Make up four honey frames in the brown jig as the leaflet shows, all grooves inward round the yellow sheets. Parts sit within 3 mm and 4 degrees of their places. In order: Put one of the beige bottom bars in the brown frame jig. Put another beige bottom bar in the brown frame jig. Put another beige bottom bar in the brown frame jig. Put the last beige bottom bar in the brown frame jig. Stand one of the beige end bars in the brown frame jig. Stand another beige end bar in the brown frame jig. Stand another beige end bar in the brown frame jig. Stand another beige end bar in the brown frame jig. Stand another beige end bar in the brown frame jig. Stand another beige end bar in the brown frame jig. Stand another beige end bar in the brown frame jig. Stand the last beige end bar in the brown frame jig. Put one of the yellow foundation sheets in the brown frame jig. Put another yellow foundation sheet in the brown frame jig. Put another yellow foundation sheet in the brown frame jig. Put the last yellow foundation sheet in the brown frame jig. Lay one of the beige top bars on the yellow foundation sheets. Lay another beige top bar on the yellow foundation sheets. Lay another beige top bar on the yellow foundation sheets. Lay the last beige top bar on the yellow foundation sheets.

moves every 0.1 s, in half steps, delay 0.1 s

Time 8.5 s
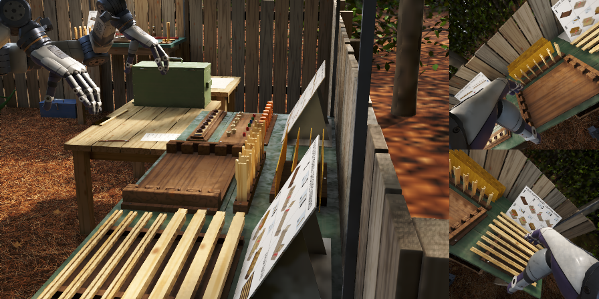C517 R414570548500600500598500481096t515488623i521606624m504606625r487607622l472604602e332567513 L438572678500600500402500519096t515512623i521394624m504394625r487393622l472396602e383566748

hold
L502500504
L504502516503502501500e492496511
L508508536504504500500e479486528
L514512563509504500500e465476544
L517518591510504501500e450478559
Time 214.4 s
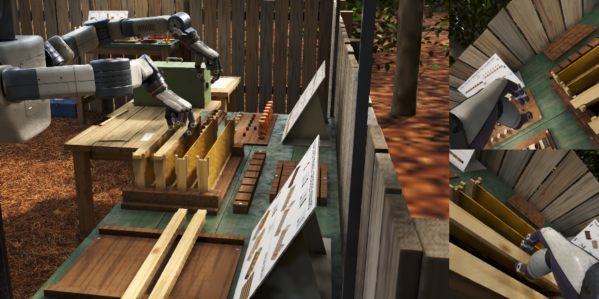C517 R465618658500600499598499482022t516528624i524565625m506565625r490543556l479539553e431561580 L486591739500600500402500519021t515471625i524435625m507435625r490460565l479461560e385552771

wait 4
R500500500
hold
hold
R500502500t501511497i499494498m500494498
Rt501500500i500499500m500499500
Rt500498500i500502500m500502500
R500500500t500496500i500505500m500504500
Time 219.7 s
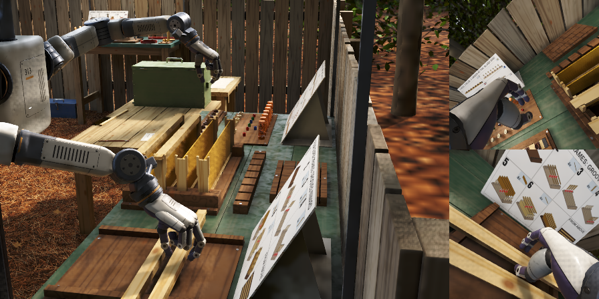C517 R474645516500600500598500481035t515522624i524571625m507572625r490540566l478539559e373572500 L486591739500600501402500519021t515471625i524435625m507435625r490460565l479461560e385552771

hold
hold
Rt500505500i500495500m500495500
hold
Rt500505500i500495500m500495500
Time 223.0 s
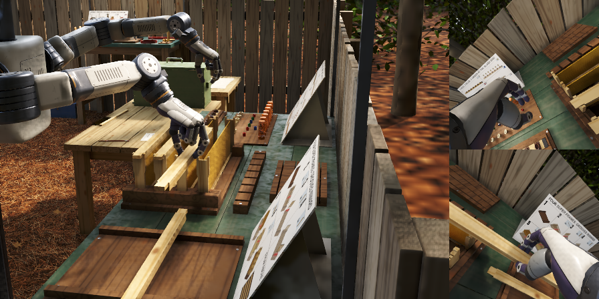C517 R478604578500600500598500481022t515528624i523564625m506564625r490543556l478542551e401556517 L486591739500600501402500519021t515471625i524435625m507435625r490460565l479461560e385552771

R504500616
R505500618
R505500618
R506500620
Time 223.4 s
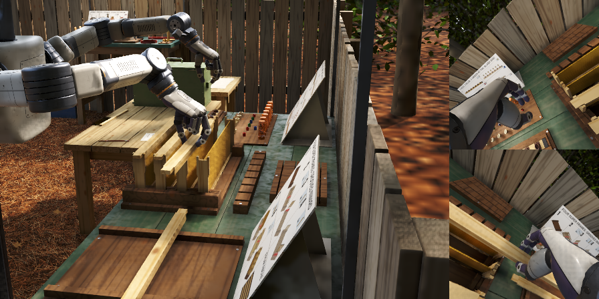C517 R478604599500600500598500481022t515528624i523564625m506564625r490543556l478542551e415555532 L486591739500600501402500519021t515471625i524435625m507435625r490460565l479461560e385552771

R506502620
R505504618
R503504619
R505504618497498499500t501521494
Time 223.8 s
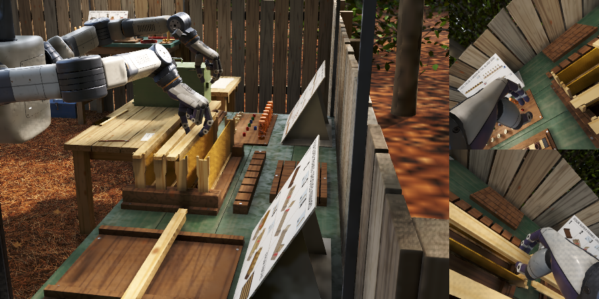C517 R479605623500600500598500481022t515528624i523564625m506564625r490543556l478542551e425554552 L486591739500600501402500519021t515471625i524435625m507435625r490460565l479461560e385552771

R506506620
R505506611496500500500
R503506598
R503504578
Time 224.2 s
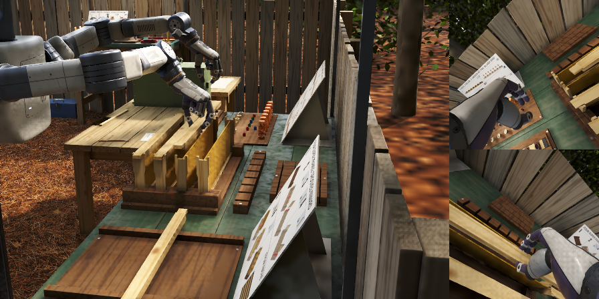C517 R480606646499600497598500481022t515528624i523564625m506564625r490543556l478542551e430554575 L486591739500600501402500519021t515471625i524435625m507435625r490460565l479461560e385552771

R503502551
R502500529
R501500511
hold
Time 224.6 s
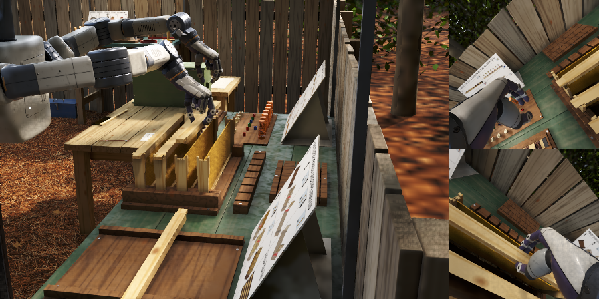C517 R480607656500600497598500481022t515528624i523564625m506564625r490543556l478542551e430555582 L486591739500600501402500519021t515471625i524435625m507435625r490460565l479461560e385552771

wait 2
Rl501499502
hold
Rl501499502
R500498500498500501500l501499501
Rl501498501
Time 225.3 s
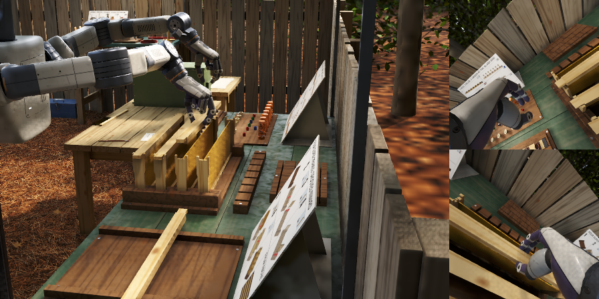C517 R481607656500600497598500481022t515528624i523564625m506564625r490543556l479541552e430555582 L486591739500600500402500519021t515471625i524435625m507435625r490460565l479461560e385552771

hold
hold
hold
hold
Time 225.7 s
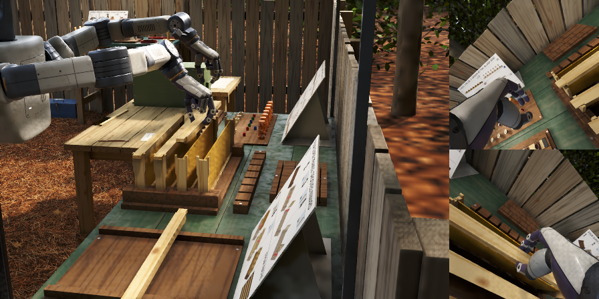C517 R481607656499600497598500481022t515528624i523564625m506564625r490543556l479539553e430555583 L486591739500600500402500519021t515471625i524435625m507435625r490460565l479461560e385552771

R497510499502500499500
R496520497e503522494
R497528495501500497500e504532491
R499528498e504532498
R499524503502500499500e503526501
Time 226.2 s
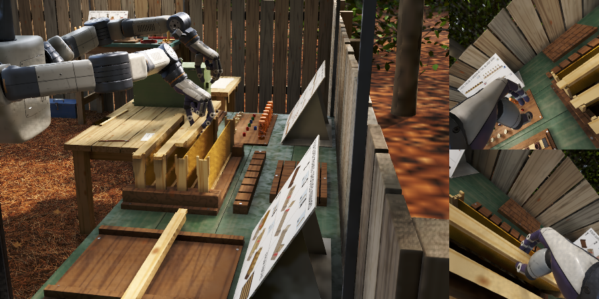C517 R480611655501600497598499481022t515528624i523564625m506564625r490543556l479539553e431560581 L486591739500600500402500519021t515471625i524435625m507435625r490460565l479461560e385552771

R499518507504500500500
R500514504
R499518498504500500500
R501518497
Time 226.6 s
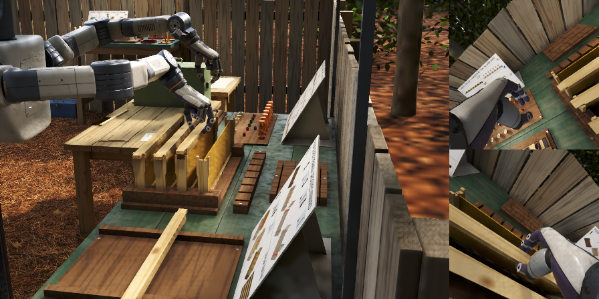C517 R480615656501600499598499481022t515528624i523564625m506564625r490543556l479539553e431563581 L486591739500600501402500519021t515471625i524435625m507435625r490460565l479461560e385552771

R501518497
hold
R500504500
hold
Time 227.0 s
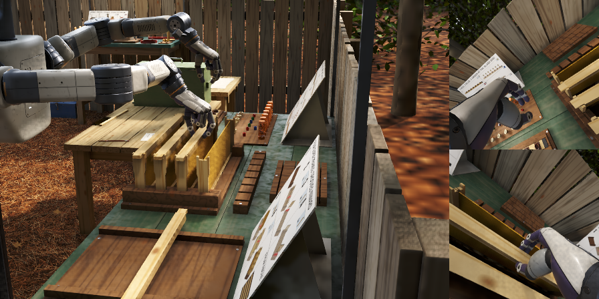C517 R480617656501600501598499481022t515528624i523564625m506564625r490543556l479539553e431564580 L486591739500600500402500519021t515471625i524435625m507435625r490460565l479461560e385552771

hold
R500502500t501511497i499495498m500494498
Rt500499500i500499500m500499500
Rt500498500i500502500m500502500
Rt500496500i500504500m500504500
Rt500496500i500507500m500507500r500499502l500500502
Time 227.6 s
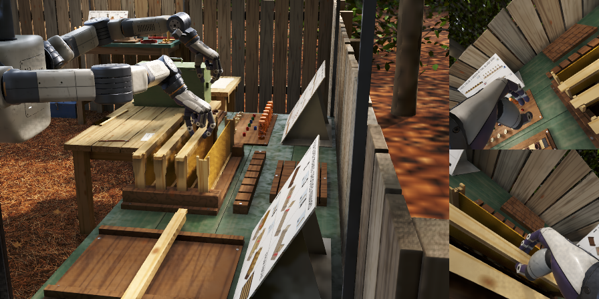C517 R480618656501600501598499481026t515525624i523566625m507566625r490543556l479539553e431564580 L486591739500600500402500519021t515471625i524435625m507435625r490460565l479461560e385552771

R500502500r500500504l500500503
Ri500503500m500503500r500499504
Rt501500500r500497504
Rr500497504l500500502
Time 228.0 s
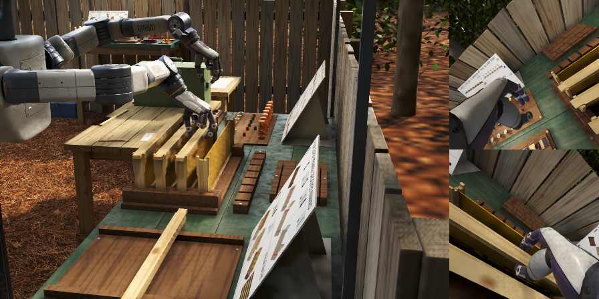C517 R480618656501600501598499481035t514522624i523572625m507572625r490542560l479539556e431564580 L486591739500600500402500519021t515471625i524435625m507435625r490460565l479461560e385552771

R500498500r500498504
R500492500r500500502
R500480500r500500502l501500502
R498470488r500500502
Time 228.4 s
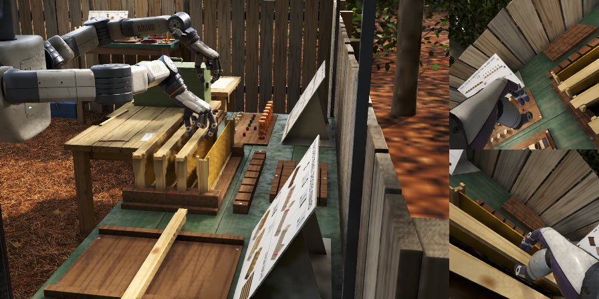C517 R480617656501600501598499481034t515522624i523571625m507572625r490540564l478539558e431563580 L486591739500600500402500519021t515471625i524435625m507435625r490460565l479461560e385552771

R494462464
R492466434
R486478407r500501501
R484490390
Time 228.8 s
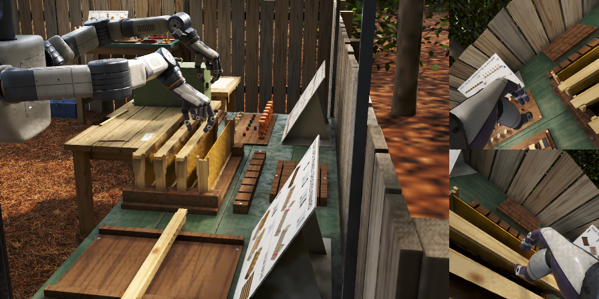C517 R479610647501600501598499481034t515522624i523571625m507572625r490540566l479539559e430560568 L486591739500600500402500519021t515471625i524435625m507435625r490460565l479461560e385552771

R484494386
R484496386
R484498386
R484498386
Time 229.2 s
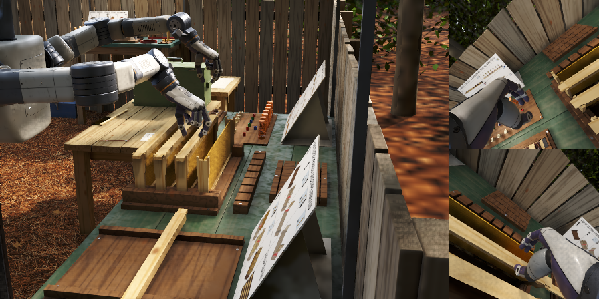C517 R476609624501600501598499481034t515522624i523571625m507572625r490540566l479539559e423559546 L486591739500600500402500519021t515471625i524435625m507435625r490460565l479461560e385552771

R484496386
R485498388
R484502386
R482508387
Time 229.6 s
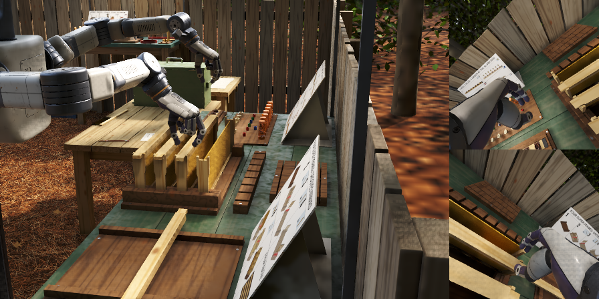C517 R473608601501600501598499481034t515522624i523571625m507572625r490540566l479539559e411559526 L486591739500600500402500519021t515471625i524435625m507435625r490460565l479461560e385552771

R482514387
R485520388
R486526390
R486532390
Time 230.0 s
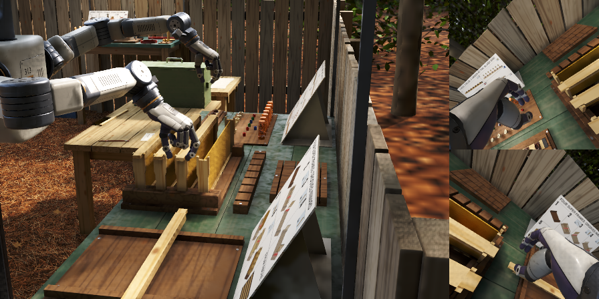C517 R469612575501600501598499481034t515522624i523571625m507572625r490540566l479539559e395563511 L486591739500600500402500519021t515471625i524435625m507435625r490460565l479461560e385552771

R485536392
R485542392
R484546395
R485550397
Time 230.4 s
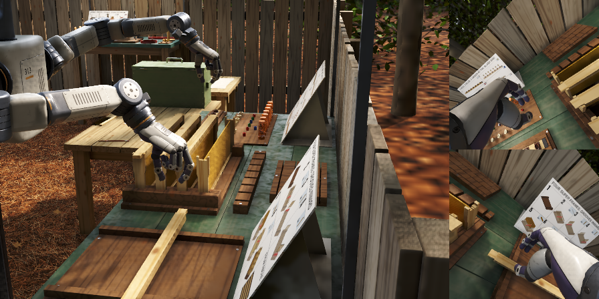C517 R466619556501600501598499482034t515522624i523571625m507572625r490540566l479539559e378567502 L486591739500600500402500519021t515471625i524435625m507435625r490460565l479461560e385552771

R486552398
R487552400
R485554401
R485552406498500501500
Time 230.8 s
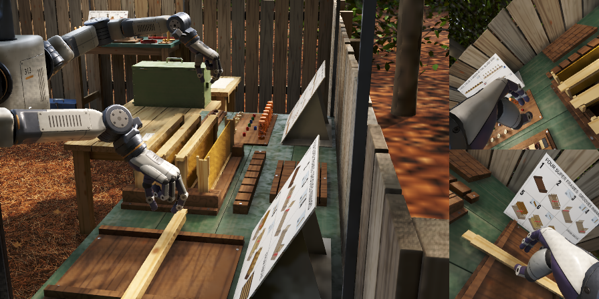C517 R463631532501600501598499482034t515522624i523571625m507572625r490540566l479539559e366569498 L486591739500600500402500519021t515471625i524435625m507435625r490460565l479461560e385552771

R487544418
R491534437
R494524455
R497512474
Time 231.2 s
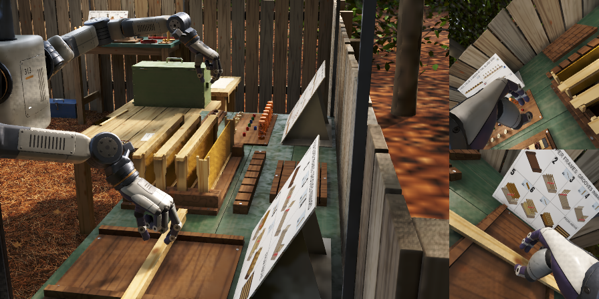C517 R461639519500600500598500482034t515522624i523571625m507572625r490540566l479539559e361570497 L486591739500600500402500519021t515471625i524435625m507435625r490460565l479461560e385552771

hold
hold
hold
hold
R501508502
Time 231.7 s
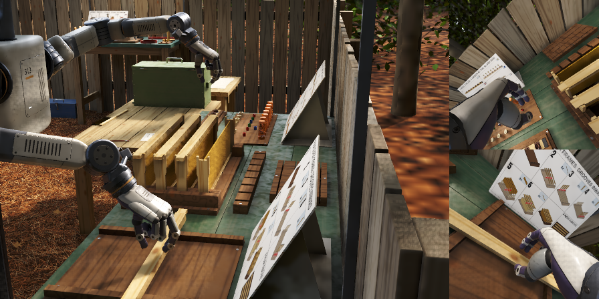C517 R461639517500600500598500482034t515522624i523571625m507572625r490540566l479539559e360570497 L486591739500600500402500519021t515471625i524435625m507435625r490460565l479461560e385552771

R503516501
R503524501
R502524499
R500520500
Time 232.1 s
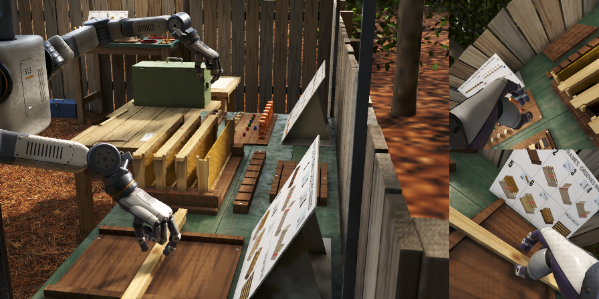C517 R461643517500600500598500482034t515522624i523571625m507572625r490540566l479539559e361571497 L486591739500600501402500519021t515471625i524435625m507435625r490460565l479461560e385552771

R500514500
hold
hold
hold
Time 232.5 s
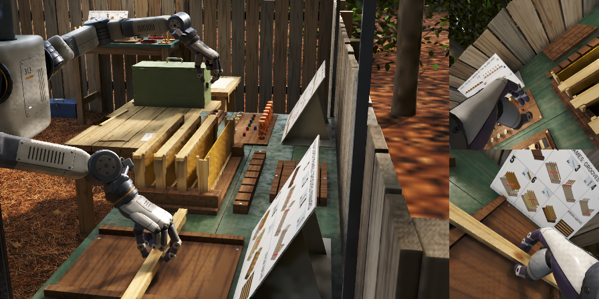C517 R461645517500600500598500482034t515522624i523571625m507572625r490540566l479539559e362572497 L486591739500600501402500519021t515471625i524435625m507435625r490460565l479461560e385552771

Rt500505500i500496500m500495500
hold
Rt500505500i500495500m500495500
Rt500505500i500495500m500495500
Rt500499500i500495500m500495500
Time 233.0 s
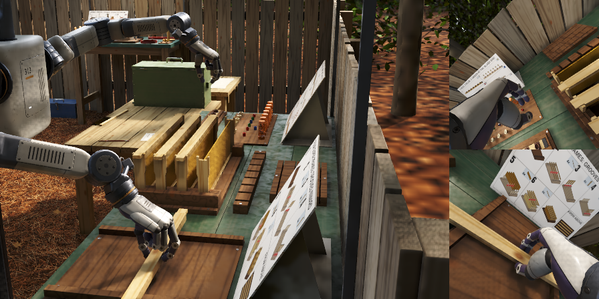C517 R461645517500600500598500482026t515526625i523567625m507567625r490540566l479539559e362572497 L486591739500600500402500519021t515471625i524435625m507435625r490460565l479461560e385552771

Rt500502500i500499500m500499500
Rt500510497i500497499m499497498r500500498l500501499
Rt501520494i499495498m499494497r500500497l500500498
Rt502523492i499491497m499491496l501500497
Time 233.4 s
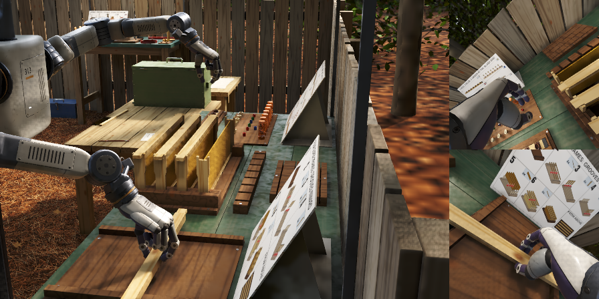C517 R461645517500600500598500482023t515528624i524566625m506566625r490540565l479539558e362572497 L486591739500600500402500519021t515471625i524435625m507435625r490460565l479461560e385552771

Rt502521494m500490496r500500497l501500497
Rt502520494i499489497m500489496r500500497
Rl500500498
R501494502r499500497l500500498
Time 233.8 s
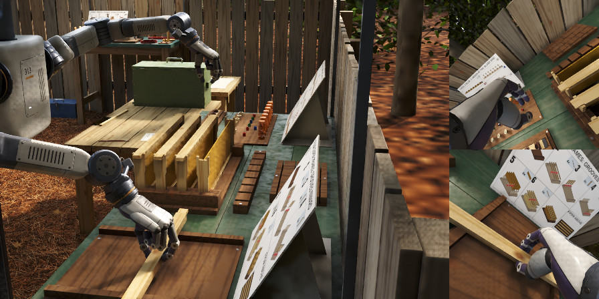C517 R461645517500600500598500481022t515529624i524565625m506565625r491540561l479539555e362572497 L486591739500600500402500519021t515471625i524435625m507435625r490460565l479461560e385552771

R500482504
R501460506r500500497l500501498
R501436511
R503412514
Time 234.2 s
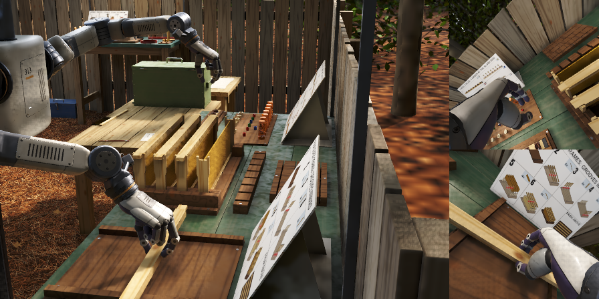C517 R462640518501600500598499481022t515529624i524565625m506565625r490540559l479540553e361570497 L486591739500600501402500519021t515471625i524435625m507435625r490460565l479461560e385552771

R503394519r500501498l500501499e496476497
R505388527e504476500
R509392538e517476502 Le502498499
R514404559r499501499l500501499
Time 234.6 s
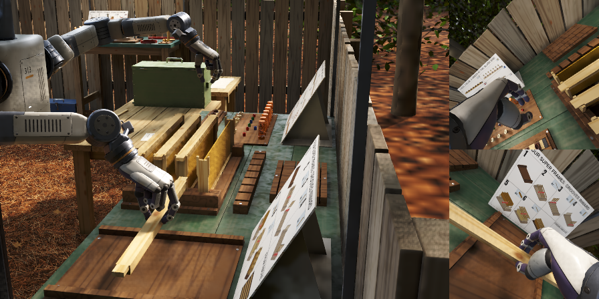C517 R462619523501600500598499481022t515529624i524565625m506565625r490541557l478541552e361566497 L486591739500600501402500519021t515471625i524435625m507435625r490460565l479461560e385551771

R521422580
R527446599
R529470607r500502499
R529488612e582486530
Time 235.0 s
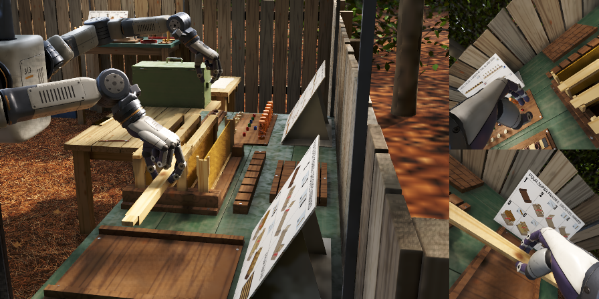C517 R467605539501600500598499481022t515529624i524565625m507565625r490542556l478542551e374563500 L486591739500600501402500519021t515471625i524435625m507435625r490460565l479461560e385551771

R530496614e586484537
R531500615e587484544
R531500615
R531500615
